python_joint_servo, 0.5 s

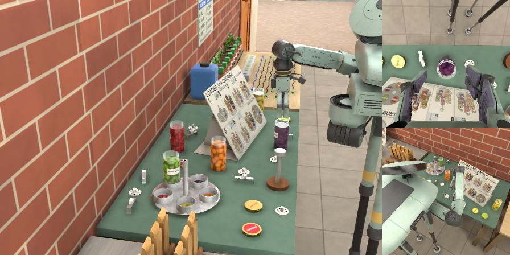R joints 108 105 -58 127 -56 108 -152, 450 -203 169, -7 0 -100, 0 100 0, 84. Torso joints 617. Base. Camera 416 1539 848, 21 -89 -40, -97 -23 -1
arm.servo_j([1.892, 1.839, -1.019, 2.219, -0.976, 1.877, -2.661])
arm.gripper.move(0.084)
torso.move(0.617)
base.move(0.000, 0.000, 0.000)

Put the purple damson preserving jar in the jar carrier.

arm.servo_j([1.889, 1.788, -1.090, 2.279, -1.050, 1.836, -2.642])
